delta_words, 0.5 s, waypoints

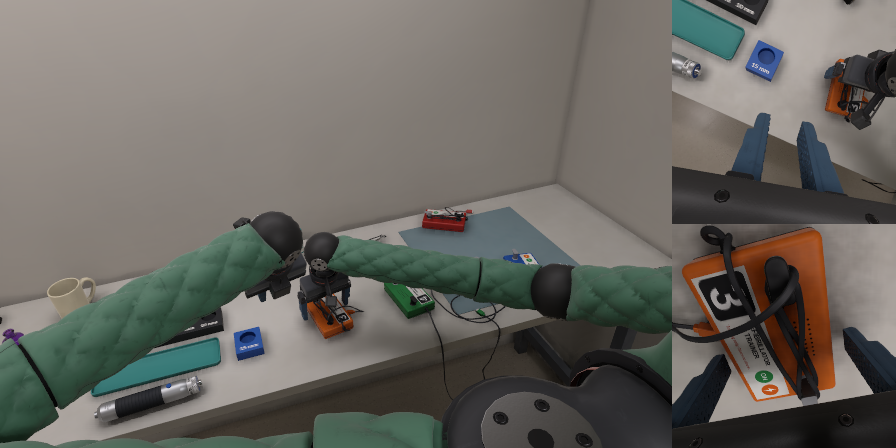R -96 822 891, -8 98 19, -91 1 -42, 102. L -172 577 678, -22 87 45, 88 -2 47, 26. Camera 845, -4 54 84, 100 8 0

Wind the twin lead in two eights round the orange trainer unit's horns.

R down 2 near 1 tipaway 0 close 34 L right 0
